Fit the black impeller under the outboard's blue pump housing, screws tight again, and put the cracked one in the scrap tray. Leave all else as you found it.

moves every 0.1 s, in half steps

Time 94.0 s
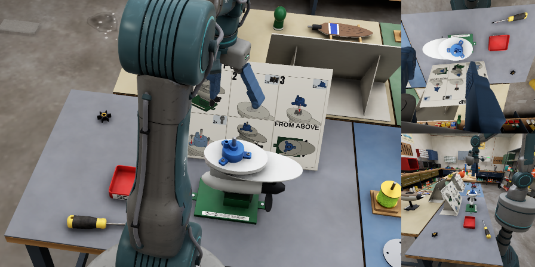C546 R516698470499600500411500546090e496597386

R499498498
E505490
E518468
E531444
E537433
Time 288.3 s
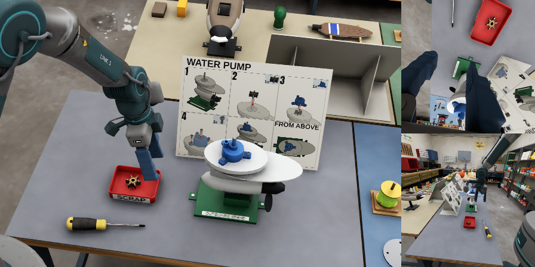C546 R478748463521598503507495600060e431611412

R383558465502498520500
R383558467500498520500
R383558466499496518500
R385558466497496516500
R390556466497494514500
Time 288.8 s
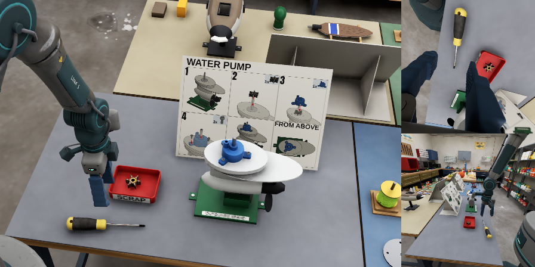C546 R448763454506600502505497600060e427612417

R400550469497492512500
R421538475496494510500
R446526481496496506500
R472514488
hold
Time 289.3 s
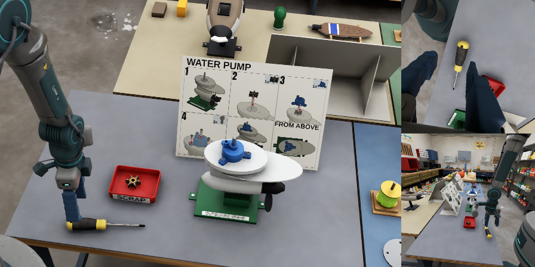C546 R433771449501600500500500600060e422616424

hold
R500498498500500502500
hold
hold
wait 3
R502500498
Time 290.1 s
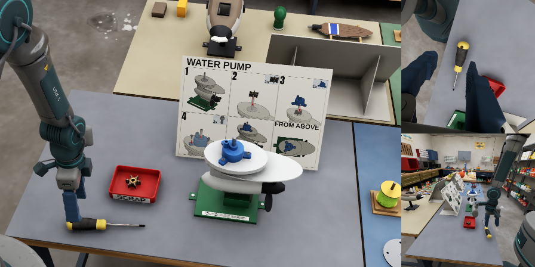C546 R433771449500600500501500600060e423616424

hold
hold
hold
R498520498500498500500
R498544498500496500500
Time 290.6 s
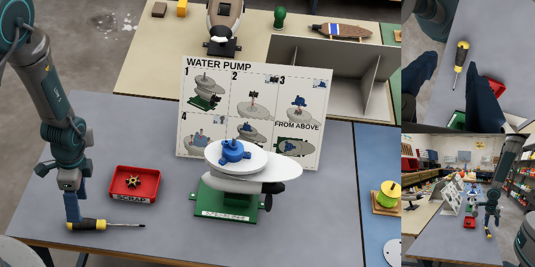C546 R433773449500600500500500600060e424618426

R498562498500496500500
R498566498502496500500
R498560496502496500500
R498550496
R498538494
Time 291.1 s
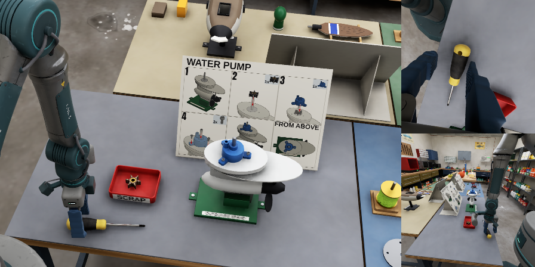C546 R433790449500600500497500600060e429631439

R498526492
R500512492
hold
hold
R500498498500500500460
